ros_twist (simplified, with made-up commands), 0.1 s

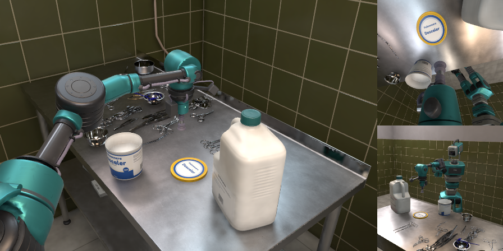R 558 -360 177, 0 0 -100, -76 -65 0, 40. Camera -261 -491 672, 86 12 -50, 13 -99 0

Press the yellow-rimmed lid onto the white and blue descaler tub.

twist: {linear: {x: 0.003, y: 0.000, z: -0.013}, angular: {x: 0.00, y: 0.03, z: 0.13}}
gripper: {position: 0.040}
